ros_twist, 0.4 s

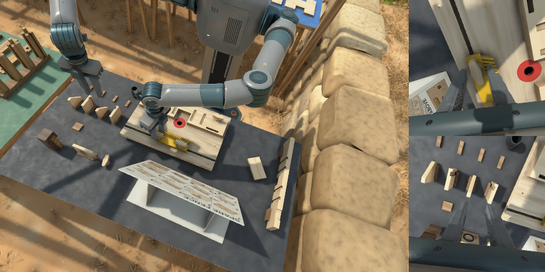R 627 -377 998, -1 0 -100, -17 98 0, 36. L 646 -93 900, 0 0 -100, -98 19 0, 40. Base. Camera 1047 154 1748, -48 -6 -87, -34 93 13

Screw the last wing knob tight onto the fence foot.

right_twist: {linear: {x: 0.161, y: 0.102, z: -0.086}, angular: {x: 0.00, y: -0.01, z: 0.02}}
right_gripper: {position: 0.036}
left_twist: {linear: {x: -0.011, y: 0.144, z: 0.099}, angular: {x: 0.01, y: -0.02, z: 0.75}}
left_gripper: {position: 0.040}
cmd_vel: {linear: {x: 0.000, y: 0.000}, angular: {z: 0.000}}
